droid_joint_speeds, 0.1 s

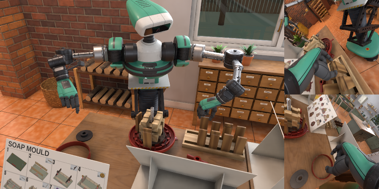R joints 97 83 -73 101 101 -69 -12, 506 -368 1052, 1 0 -100, 86 51 1, 28, tips 15 17 124, 15 77 125, 6 43 74, -10 40 66, -21 39 60. L joints 99 63 -93 88 128 -85 -88, 469 260 946, 1 -1 -100, 35 94 0, 21, tips 15 -22 124, 15 -71 125, 7 -44 67, -10 -40 60, -21 -39 54. Torso joints 232. Base. Camera 1321 -72 1598, -86 2 -51, 3 100 -2

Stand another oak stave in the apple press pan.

[0.00, 0.00, 0.00, 0.00, 0.00, 0.00, -0.01, 0.70, 0.000, 0.000, 0.000, 0.000, 0.000, 0.000, 0.000, 0.000, 0.000, 0.000, 0.000, 0.000, 0.000, 0.000, 0.000, 0.07, 0.00, 0.10, 0.31, 0.01, 0.07, 0.35, 0.94, 0.000, 0.000, 0.000, 0.000, 0.000, 0.000, 0.000, 0.000, -0.019, 0.001, -0.009, -0.017, -0.003, -0.010, -0.012, 0.000, 0.000, 0.000, 0.00]
